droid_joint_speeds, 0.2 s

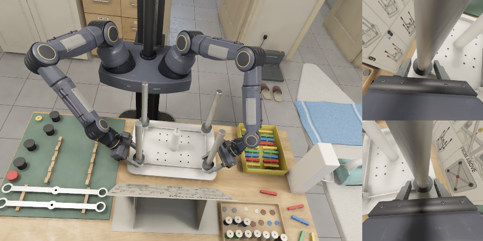R joints 21 68 35 87 -17 26 -75, 543 4 76, 10 69 -71, 99 -14 0, 60. L joints 32 56 1 73 31 58 -125, 555 304 76, 20 -68 -70, -96 -28 0, 59. Torso joints 581. Base. Camera 1086 64 1061, -61 10 -79, 0 99 13

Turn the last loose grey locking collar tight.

[-0.28, 0.52, 0.21, -1.36, -0.07, 2.06, -1.33, 0.45, 0.35, -0.45, 0.48, 1.26, 1.14, -1.80, -0.01, 0.46, 0.000, 0.000, 0.000, 0.00]
